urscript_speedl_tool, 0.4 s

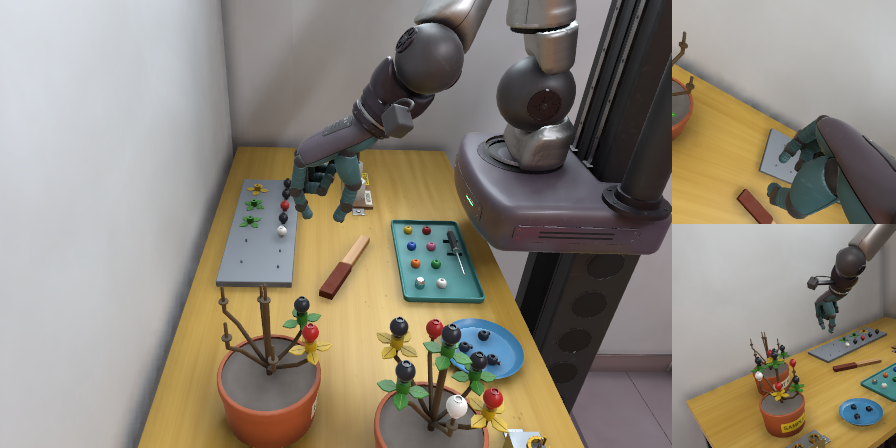R -5 360 586, -1 100 0, -99 -1 14, 15, tips 15 26 124, 15 68 125, 6 43 74, -10 40 66, -21 39 59. Camera 522, 2 54 84, 100 -3 0

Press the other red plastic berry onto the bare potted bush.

speedl(in_tool([-0.220, 0.080, 0.054, 0.00, 0.00, -0.04]), a=5)
rq_move(216)
set_thumb([0.000, 0.000, 0.000])
set_index([0.000, 0.000, 0.000])
set_middle([0.000, 0.000, 0.000])
set_ring([0.000, 0.000, 0.000])
set_little([0.000, 0.000, 0.000])
